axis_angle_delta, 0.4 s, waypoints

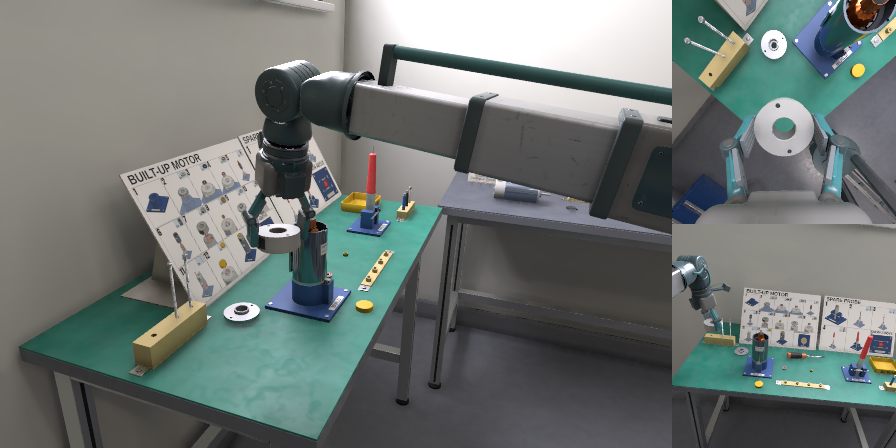R 778 -122 221, 18 -15 -97, -68 -73 -1, 68. Base. Camera 452 498 500, 33 -88 -35, -93 -35 2

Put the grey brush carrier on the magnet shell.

position: 1.4 -9.3 1.2; rotation: 0.00 0.05 -1.00 29.0; gripper: 6.0
base: 0.0 0.0 0.0
